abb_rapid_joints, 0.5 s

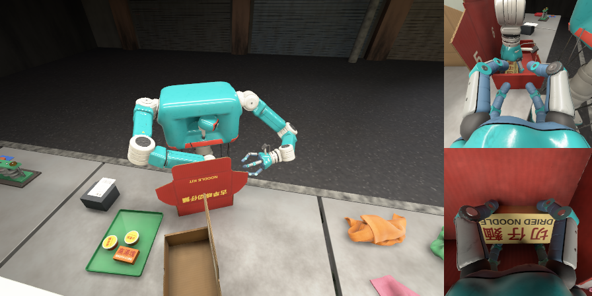R joints 89 21 -95 94 83 -67 46, 398 -3 802, 6 1 -100, 68 73 5, 81, tips 0 -48 123, 47 0 123, 0 46 123, -45 0 123. L joints 13 50 -14 116 120 -62 70, 365 170 951, 1 -98 -22, -71 -16 68, 44, tips 0 28 123, 29 0 123, 0 -29 123, -29 0 123. Torso joints 413. Base. Camera 1025 -80 1619, -77 16 -62, 21 98 -1
T_ROB_R: MoveAbsJ [89.1,21.2,-95.4,94.2,82.7,-66.7,45.9], vmax, fine, tool0;
T_ROB_R: g_MoveTo 80.9;
T_ROB_R: Set_thumb [0.0,-48.5,123.0];
T_ROB_R: Set_index [47.0,0.0,123.1];
T_ROB_R: Set_middle [0.0,45.8,122.9];
T_ROB_R: Set_ring [-45.1,0.0,123.0];
T_ROB_L: MoveAbsJ [13.2,50.3,-14.0,115.9,120.5,-61.9,69.7], vmax, fine, tool0;
T_ROB_L: g_MoveTo 43.5;
T_ROB_L: Set_thumb [0.0,28.2,122.9];
T_ROB_L: Set_index [28.7,0.0,123.1];
T_ROB_L: Set_middle [0.0,-28.7,123.0];
T_ROB_L: Set_ring [-29.1,0.0,122.7];
Set_torso [413.2];
Set_base [0.0,0.0,0.0];

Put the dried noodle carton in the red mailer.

T_ROB_R: MoveAbsJ [90.2,21.8,-94.5,95.2,83.8,-67.7,46.1], vmax, fine, tool0;
T_ROB_R: g_MoveTo 89.7;
T_ROB_R: Set_thumb [0.0,-53.4,123.0];
T_ROB_R: Set_index [52.2,0.0,123.1];
T_ROB_R: Set_middle [0.0,51.0,123.1];
T_ROB_R: Set_ring [-50.1,0.0,123.1];
T_ROB_L: g_MoveTo 42.9;
T_ROB_L: Set_thumb [0.0,28.3,122.9];
T_ROB_L: Set_index [28.0,0.0,122.8];
T_ROB_L: Set_middle [0.0,-28.1,122.5];
T_ROB_L: Set_ring [-29.6,0.0,123.0];
Set_base [-0.1,0.0,0.0];
